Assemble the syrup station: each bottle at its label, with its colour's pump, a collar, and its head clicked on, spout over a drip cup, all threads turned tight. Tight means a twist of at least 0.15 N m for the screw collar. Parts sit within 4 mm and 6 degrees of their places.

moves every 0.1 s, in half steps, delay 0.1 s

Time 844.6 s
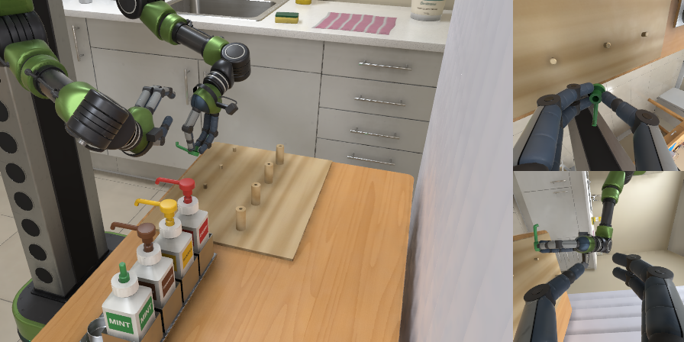C529 R452590487531500595500400500040t500471645i512528646m488528646e377557497 L460628520471589463448453429010t500512644i512485647m488484647e418556599

L459454460460498526500
L464452463460496526500
L471450465457494525500
L476446468457492525500
L481444472457492525500
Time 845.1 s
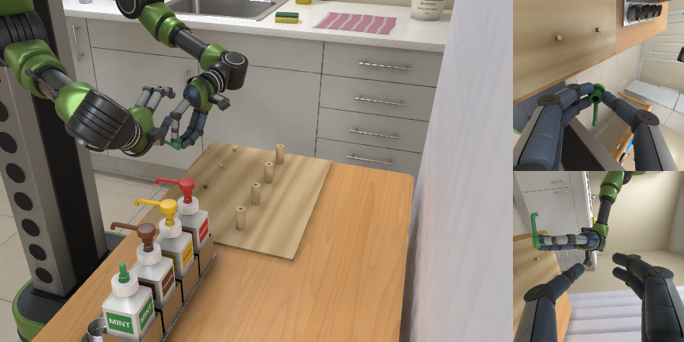C529 R452590487531500595500400500040t500471645i512528646m488528646e377557497 L452618511458568440460427445010t500512644i512485647m488484647e418556599

L489442476459490523500
L494440481459488523500
L499440484459486523500
L505440488461484522500
L510440491461482522500
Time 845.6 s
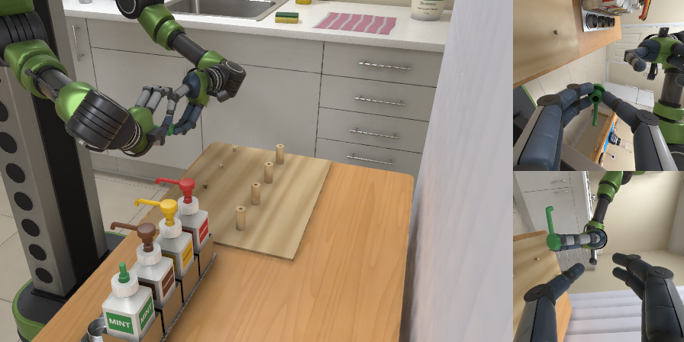C529 R452590487531500595500400500040t500471645i512528646m488528646e377557497 L450606506454541421477409466010t500512644i512485647m488484647e418556599

L515442495461480522500
L520444498462480520500
L526448503464478519500
L527452507465478517500
L524462510473482514500
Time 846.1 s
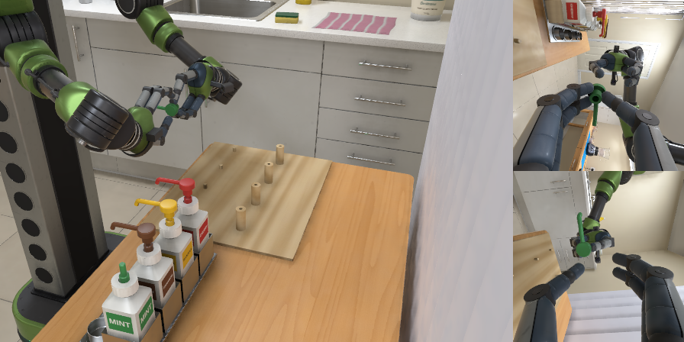C529 R452590487531500595500400500040t500471645i512528646m488528646e377557497 L455594505462513408494401489010t500512644i512485647m488484647e418556599

L517474508480486510500
L510484505
hold
hold
L499498502498500501500
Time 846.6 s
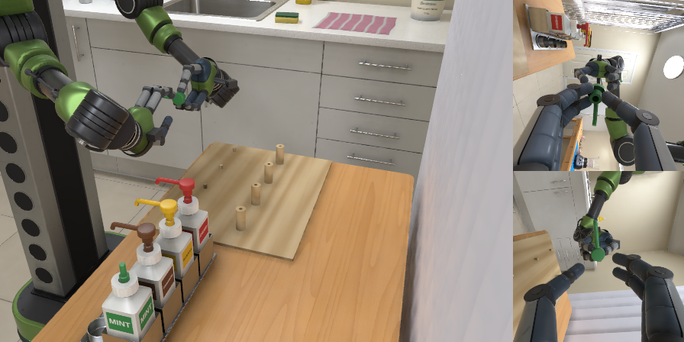C529 R452590487531500595500400500040t500471645i512528646m488528646e377557497 L458589506469501405500400499010t500512644i512485647m488484647e417556599

hold
hold
hold
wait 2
R501500512499502502500
R504500522
